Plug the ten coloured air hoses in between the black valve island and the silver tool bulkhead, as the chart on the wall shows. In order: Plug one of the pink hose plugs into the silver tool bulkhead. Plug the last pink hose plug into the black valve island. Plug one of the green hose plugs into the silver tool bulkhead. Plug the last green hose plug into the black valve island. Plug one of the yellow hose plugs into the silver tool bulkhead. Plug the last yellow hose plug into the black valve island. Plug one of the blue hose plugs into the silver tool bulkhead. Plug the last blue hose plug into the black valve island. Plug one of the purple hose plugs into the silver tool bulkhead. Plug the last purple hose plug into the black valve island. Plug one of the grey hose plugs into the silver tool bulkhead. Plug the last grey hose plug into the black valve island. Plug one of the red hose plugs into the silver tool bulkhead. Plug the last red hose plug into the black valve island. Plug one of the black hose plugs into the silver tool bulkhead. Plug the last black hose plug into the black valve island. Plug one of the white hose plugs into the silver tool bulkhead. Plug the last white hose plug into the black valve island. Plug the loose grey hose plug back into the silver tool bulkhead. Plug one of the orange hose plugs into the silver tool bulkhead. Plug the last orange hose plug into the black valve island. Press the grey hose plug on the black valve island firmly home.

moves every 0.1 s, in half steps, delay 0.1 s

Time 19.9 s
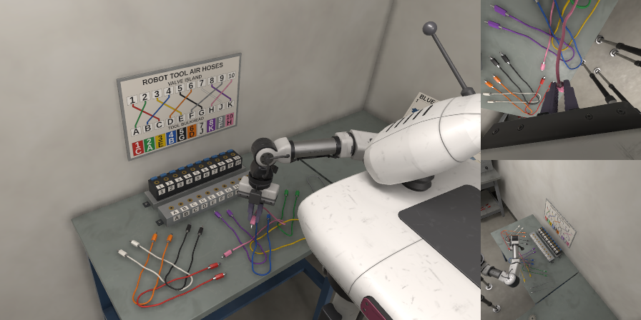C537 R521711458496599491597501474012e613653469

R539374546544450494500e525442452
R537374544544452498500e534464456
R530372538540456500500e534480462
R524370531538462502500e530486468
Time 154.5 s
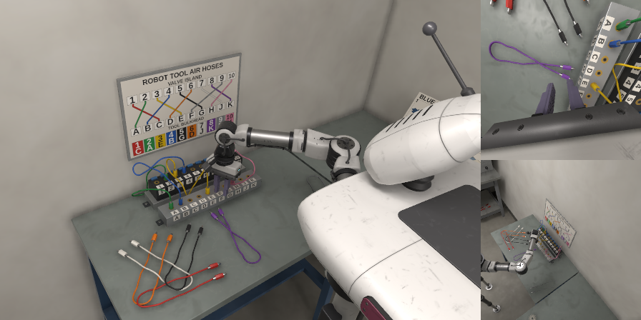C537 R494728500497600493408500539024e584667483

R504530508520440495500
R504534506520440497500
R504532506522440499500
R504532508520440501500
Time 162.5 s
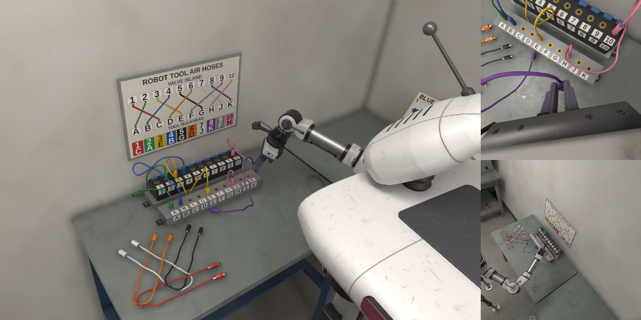C537 R523717528455589510522500597012e621684470

R503482556514558527500
R501490556517556525500
R491512555519554521500
R485536553519548519500
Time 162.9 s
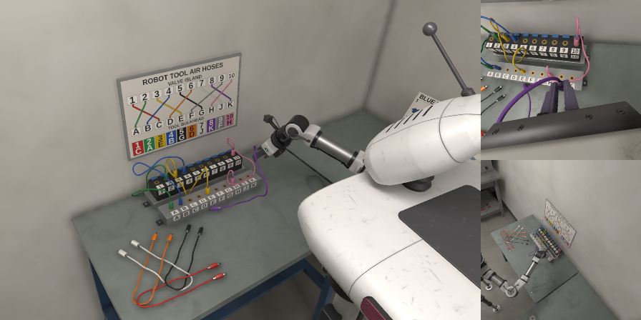C537 R523714540449577538560500580012e626688467

R480556541517536515500
R482568531513524511500
R487568517508514506500
R494562508504506502500
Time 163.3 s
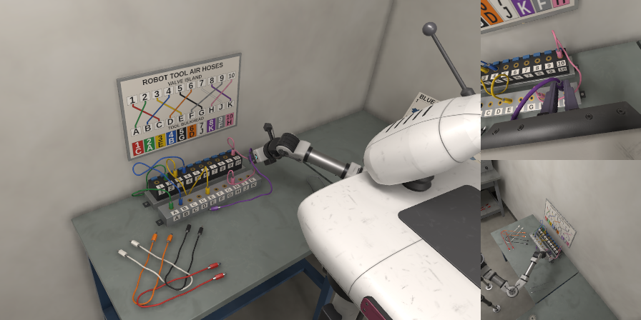C537 R520724549454566559580501560012e624697467

R498548502
R500534500
R500518500500500500500
hold
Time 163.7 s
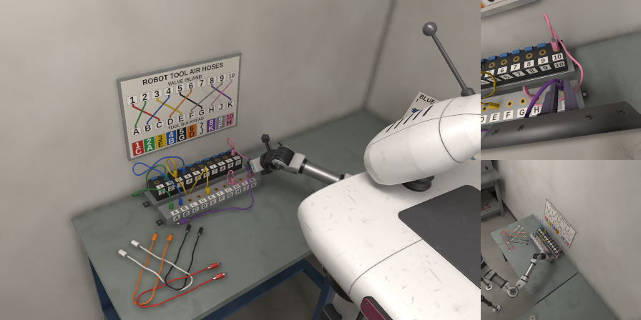C537 R519734550455565562581500558012e622704467

hold
R500500500
hold
hold
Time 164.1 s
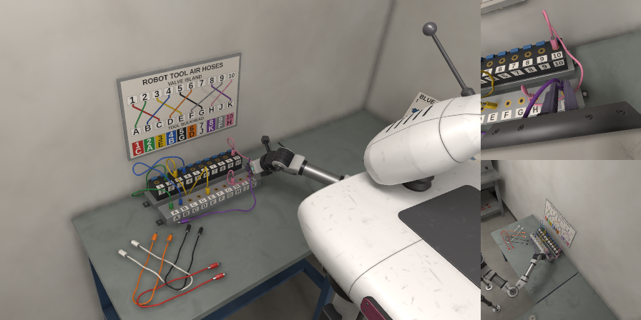C537 R519735550455565562581500558012e622705466

hold
hold
hold
hold
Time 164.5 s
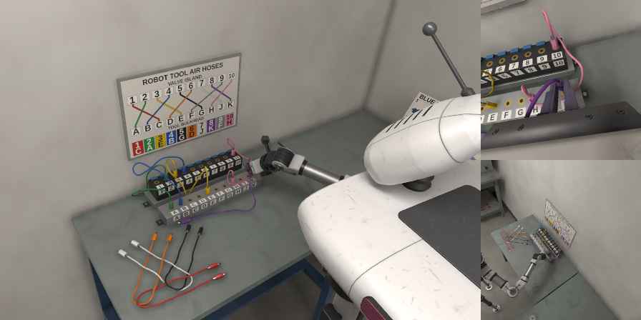C537 R519735550455565562581500558012e622705466

hold
hold
hold
hold
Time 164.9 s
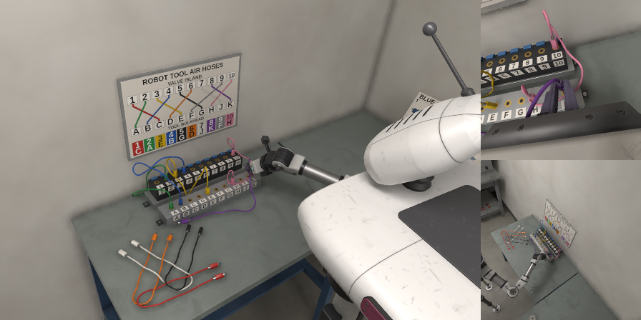C537 R519735550455565562581500558012e622705466

hold
R492500508502500502500
R485500515
R489508511502500502500
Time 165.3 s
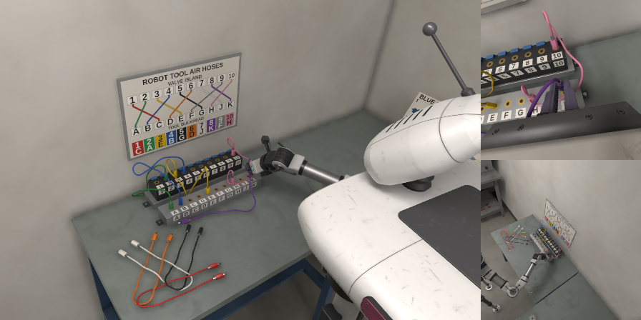C537 R518735550455564562581500558012e622705467

R496514502
R500520500
R500518500
R506512496
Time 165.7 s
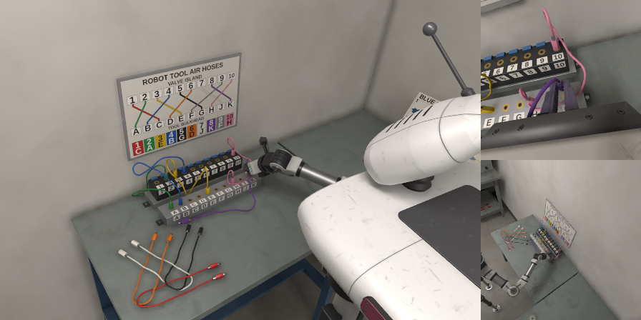C537 R517737552454563563581501558012e620707467

R513504489
R515500487
R513500487
R506502494
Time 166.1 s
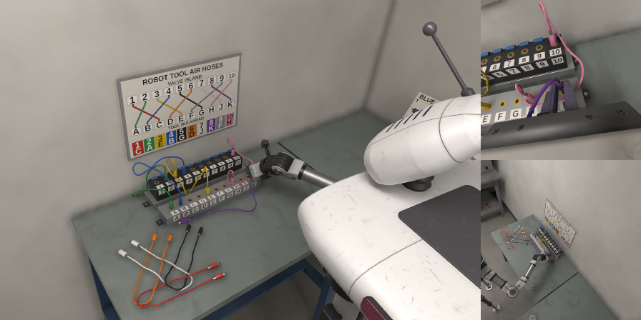C537 R519739550454563563581501558012e622709465

R498500502
hold
R498502502
R500512500
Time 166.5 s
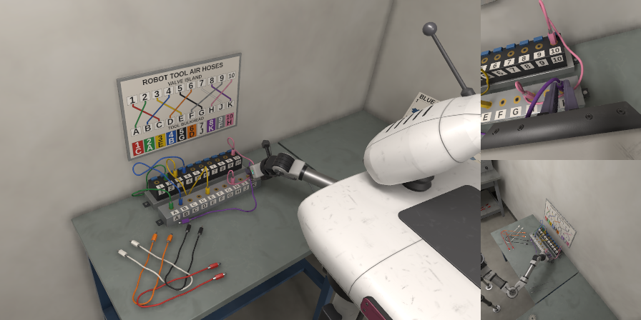C537 R519739550454563563581501558012e623709465

R500520500
R500516500
hold
hold
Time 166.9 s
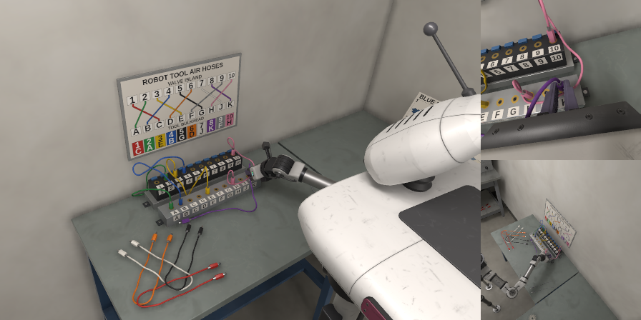C537 R519741550454562563581500558012e623710464

hold
R498520500
R498532500
R500540500
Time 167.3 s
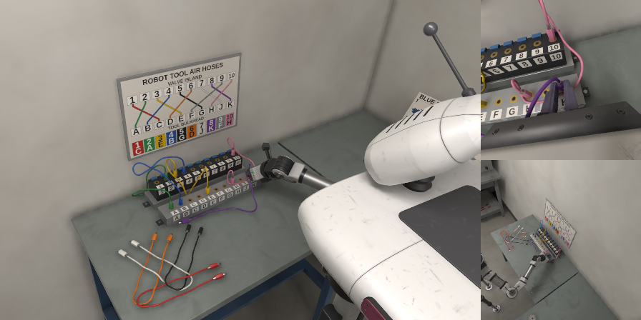C537 R519742549454562564581500558012e623711464

R498546500
R500538500
hold
hold
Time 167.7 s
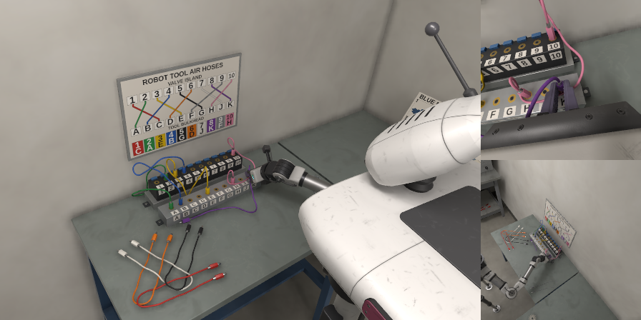C537 R519743550453560565581500559012e623714463

R498518500
R498500500e499474512
R498496500
R500494500
hold
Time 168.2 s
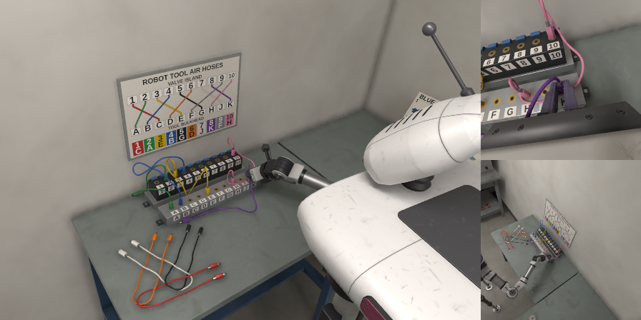C537 R519743550454563563581500558012e623711464

hold
R500498498500500500512
hold
R500500498
hold
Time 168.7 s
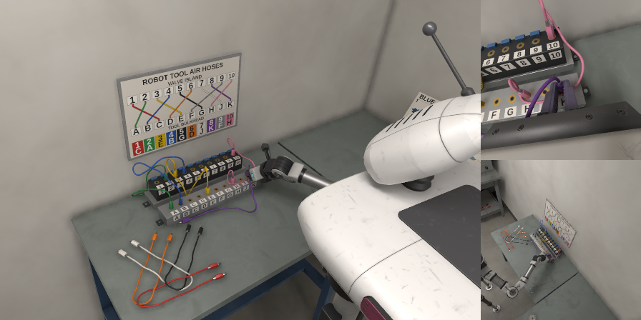C537 R519743550455563563581500558012e622710465

hold
hold
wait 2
R507486488500500500518
R512468471498500498500
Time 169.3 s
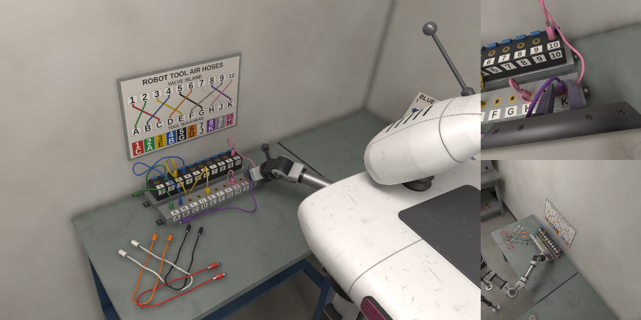C537 R519743550455563563581501558024e622710464

R515444453492502494500
R506432438485502491500
R488436427483504487500
R464450424481504487500
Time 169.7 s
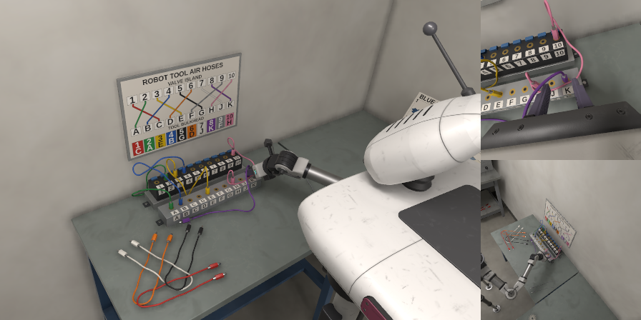C537 R522732541458568560582501557042e626703464

R438476423485504491500
R418500427490506495500
R406514427494506496500e426488546
R402520427496506496500
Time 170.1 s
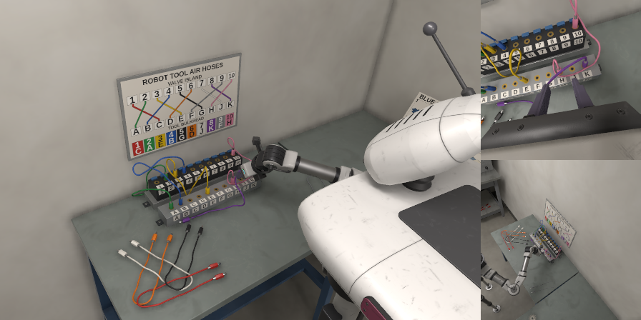C537 R511726525465576554584501554042e618696471

R404524427496504498500
R404528429496504498500
R404530429498506498500
R404532429498506498500
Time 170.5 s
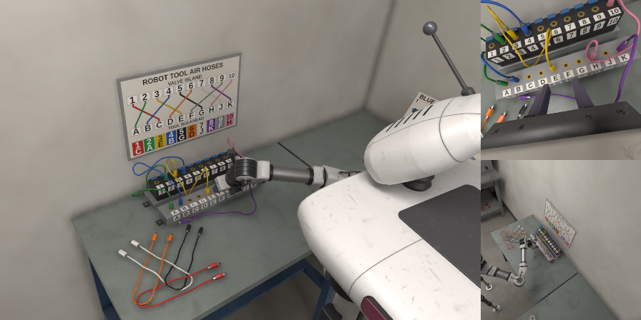C537 R491731509468579553586501551042e599696480

R408534433496506498500
R416532439496504498500
R433526450498504500500
R452518463498502500500
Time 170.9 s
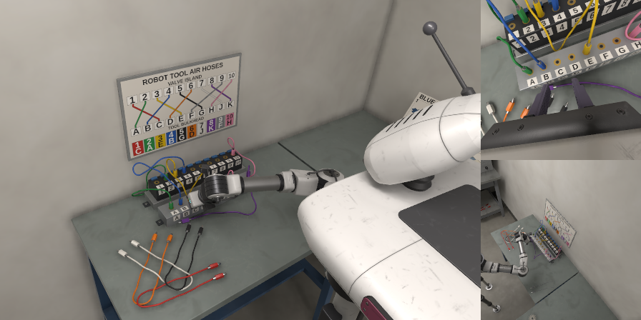C537 R472738495472580552588500548042e577699483

R475510481
R492502494
R500500500
hold
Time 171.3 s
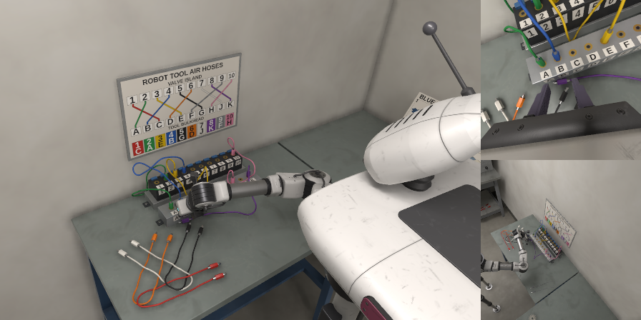C537 R465741490472581552588500547042e569700483

R500504500498500498500
R498518504486502493500
R494536506471504486500
R492552508463506482500
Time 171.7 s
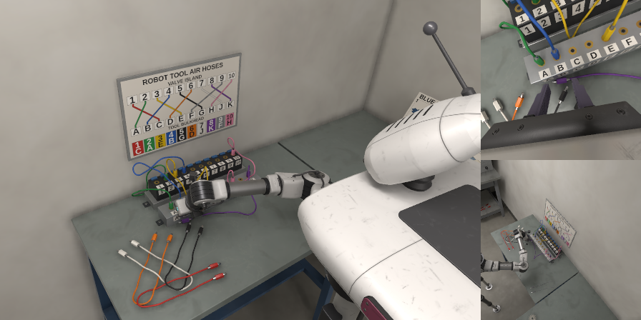C537 R465743490476585546589500546042e568700483

R491558511465504482500
R493550510477502489500
R496534508490502497500
R498516504
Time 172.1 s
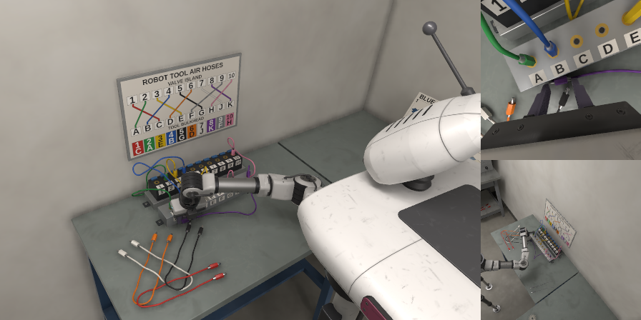C537 R463754492486595528590500543042e562704482

R500506502
hold
hold
hold
R500504502
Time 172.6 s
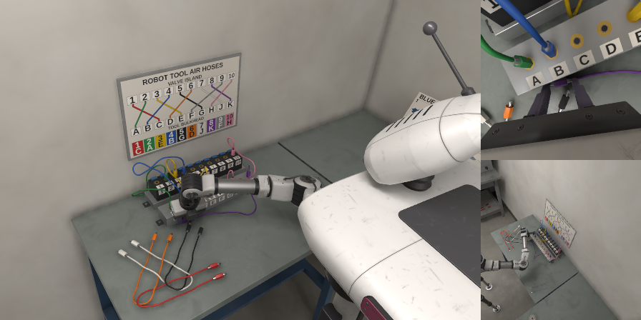C537 R463755493486595528590500543042e562705481

R498510502
R498512504
R500500500
hold
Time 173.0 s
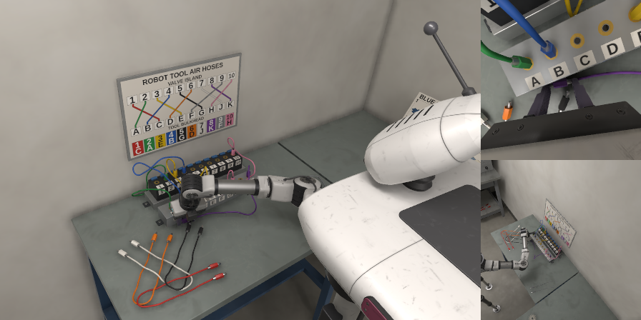C537 R463756493486595528590500543042e562705481

hold
hold
hold
hold
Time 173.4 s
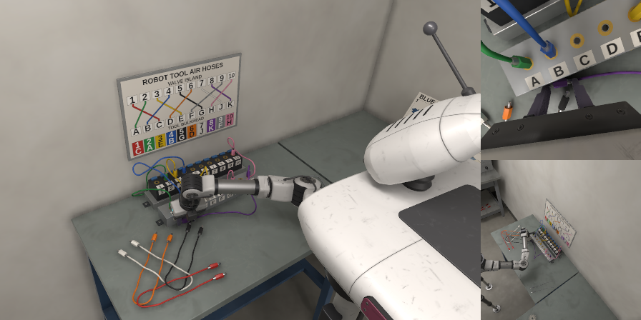C537 R463756493486595528590500543042e562705481

hold
R500500500500500500497
hold
hold
R500500500500500500497
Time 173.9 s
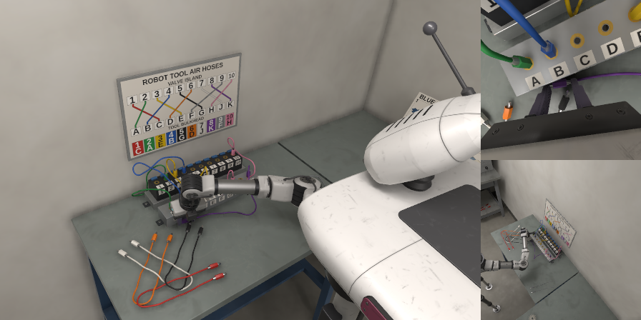C537 R463756493486595528590500543039e562705481

hold
R500500500500500500497
hold
R500502502500500500497
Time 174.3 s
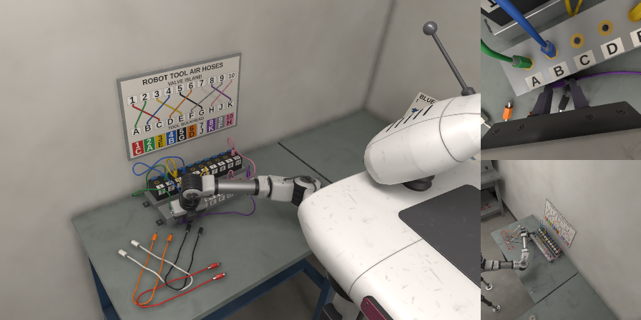C537 R463756493486595528590500543034e562705481

hold
R500502500500500500497
hold
R500502500500500500497
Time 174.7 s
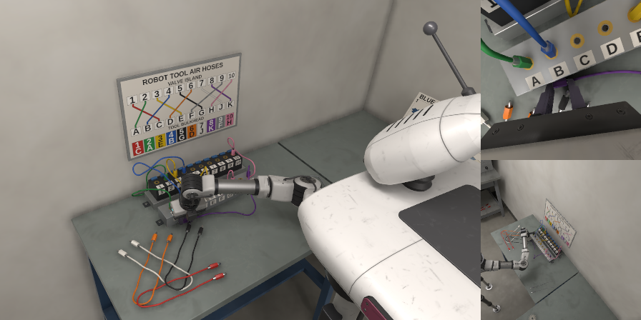C537 R463756493486595528590500543028e562705481

hold
R500504502500500500497
hold
R500502502500500498497
hold
R500502500500500500497
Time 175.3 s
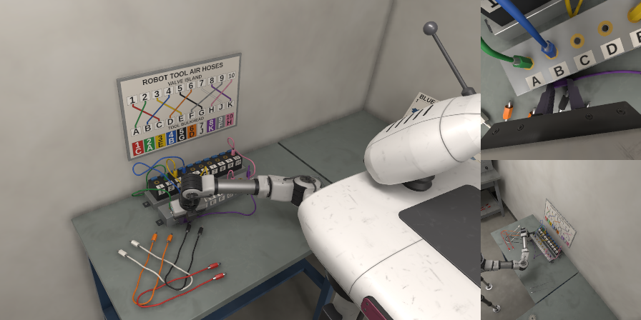C537 R463756493487595528590500543025e562705481

hold
hold
R514502507500498500500
R531500514500494498500
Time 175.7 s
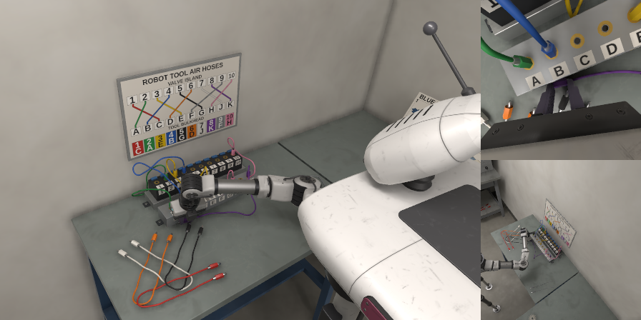C537 R463756493486595528590500543025e562705481

R551498521500488498500
R565494520500484500500
R577494510500480500500
R580496495498474500500
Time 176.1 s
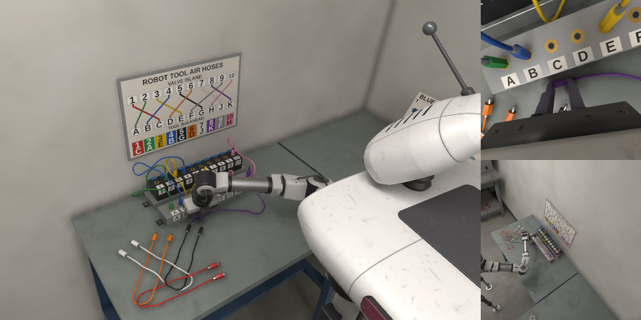C537 R475755497484595527586500551025e572705482

R579498481498470500500
R574500470500466500500
R568502454500464498500
R561504442500466498500
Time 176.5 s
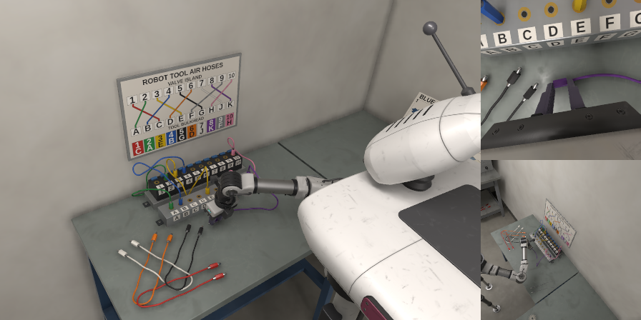C537 R491755492478595523572500570025e592705480

R552504435498468500500
R544506435498472500500
R533506446500478498500
R522506461500484498500
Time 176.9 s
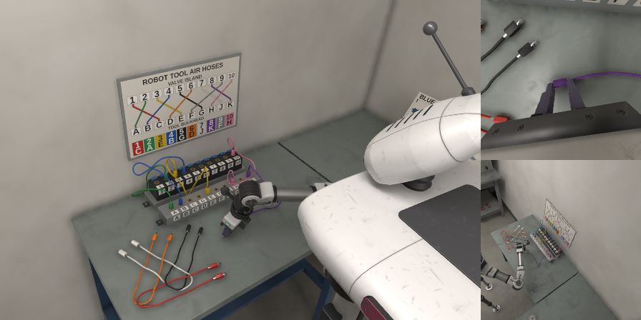C537 R502755480474595517555500584025e606705475

R511504479
hold
hold
hold
R500500500498500500515e500508498
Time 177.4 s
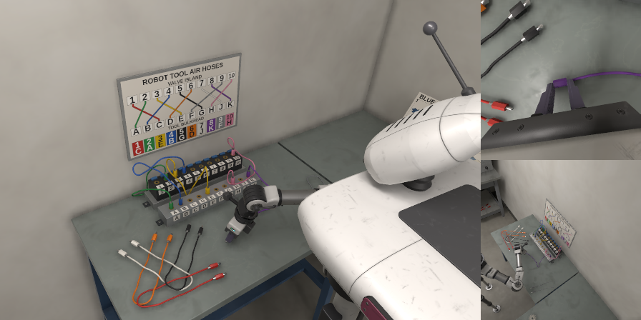C537 R504756476473595516550499586025e610705474

R500498500
hold
hold
hold
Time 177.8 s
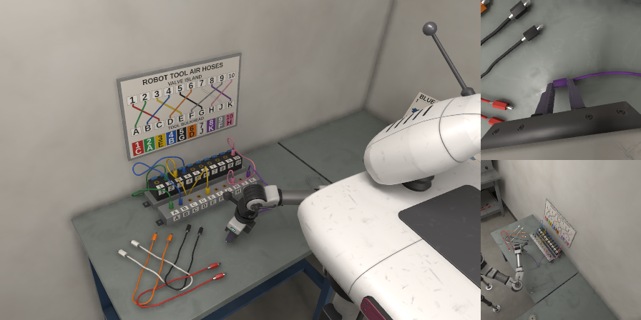C537 R504755476473595516550500587031e610706473

hold
hold
hold
R500480502500502500484
R500462502500506498500
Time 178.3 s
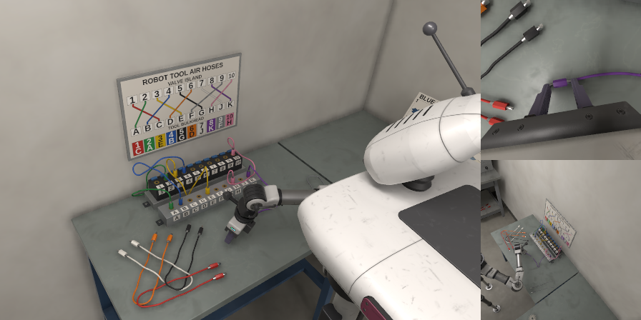C537 R504755476473595515550500586040e610706473

R500450500498518494500
R500452500494532492500
R500462502489546489500
R500476504487554487500
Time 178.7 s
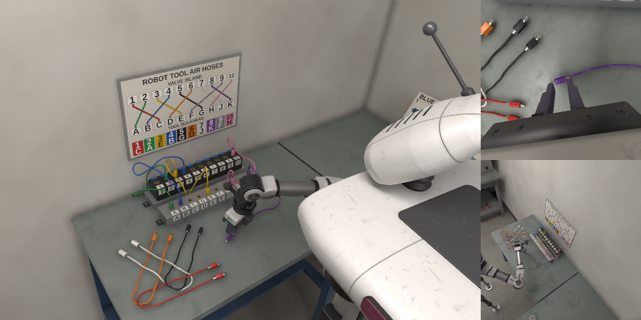C537 R504745476480597516564500577024e606701476

R500484504485560487500
R500488504483562489500e463476516
R502488504481562491500e473464514
R502490506482562493500e480476509
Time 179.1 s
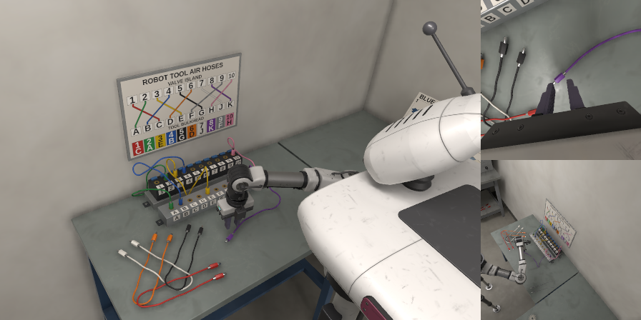C537 R504742477495599511591500542024e597697480

R500494504480562495500e490476507
R500498504480562499500e498478502
R502498504480562501500
R502500504480562503500
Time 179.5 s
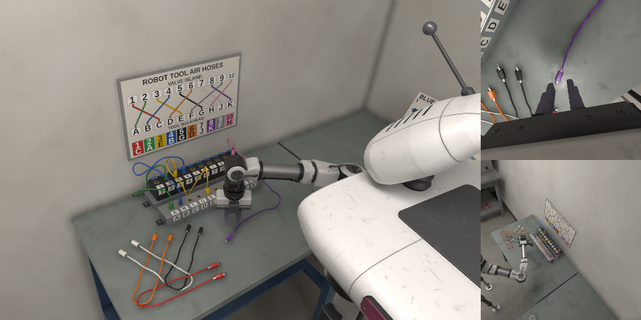C537 R504740478500600497600500498024e594691482

R500502504480560505500
R500502504482556505500
R500500502486546505500
R502500502490532505500
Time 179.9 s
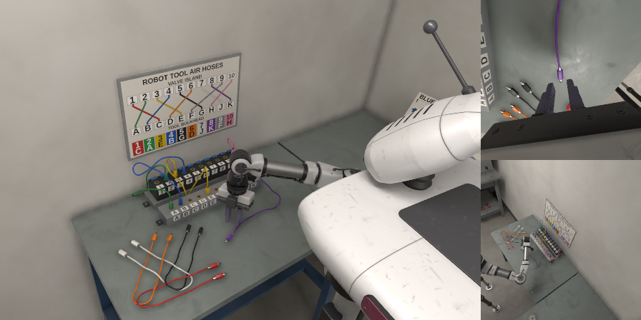C537 R504741479493599484590500457024e597695480

R500500502494516504500
hold
hold
hold
R500512496488500509500
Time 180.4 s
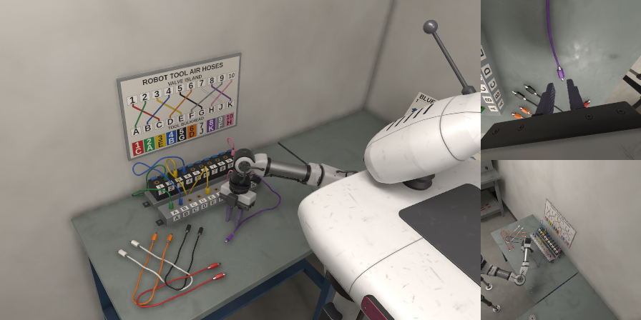C537 R504741479489598482585500448024e600697479

R498526494473500518500
R496538492457500526500
R494544492452498529500
R496548492457498526500
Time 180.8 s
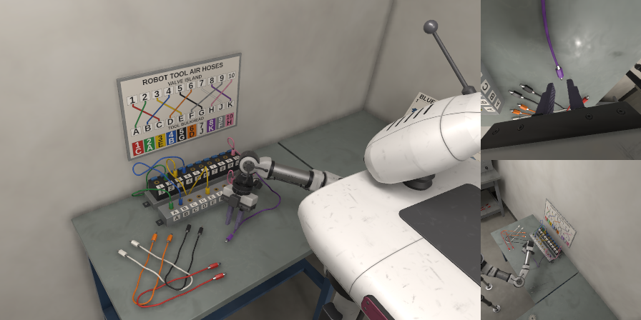C537 R504745478479591465585500448024e603706476

R496546494469500522500
R498538496481500513500
R500530498490500505500
R500516500
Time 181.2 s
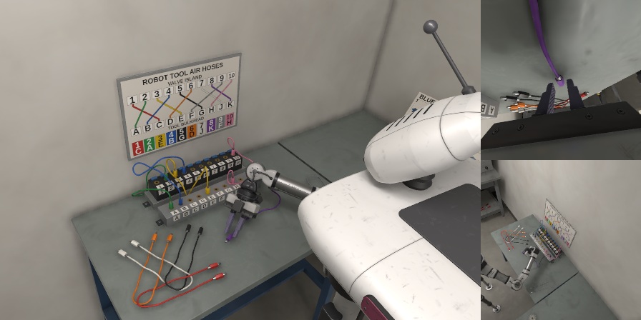C537 R503753477467577445586500448024e604720470

R500506500
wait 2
R500502500500500500476
R500500502
hold
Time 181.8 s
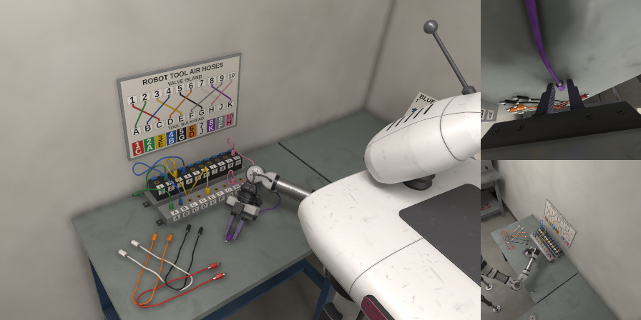C537 R503756476466575443586500449024e604721470

hold
R500500500
hold
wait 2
R500478500504496498500
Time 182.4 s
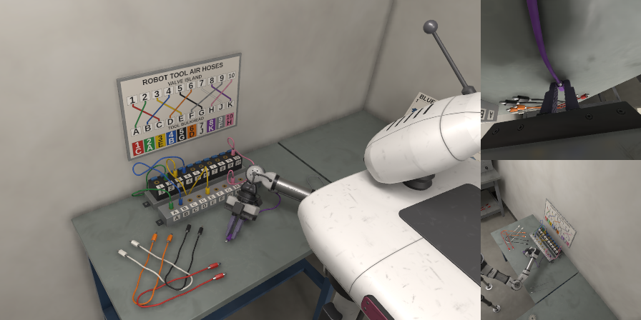C537 R503756477466575443586500448014e604721470

R500450502508492496500
R498422508518482491500e480440535
R499406518527474486500e465414546
R500402540537466484500e457396547
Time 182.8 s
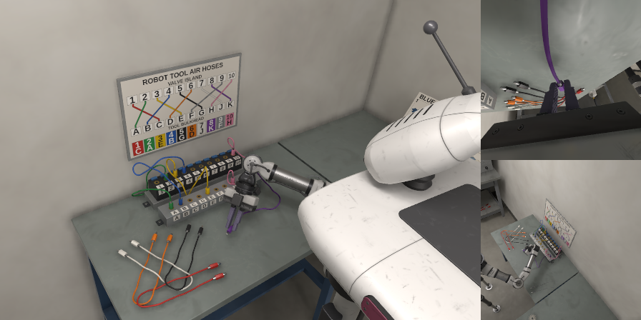C537 R503745478474581448590500457014e602714474

R503408560545462483500e458370540
R508418572551462483500e468358528
R512428571555462487500e485362511
R523440561556462491500e512380493
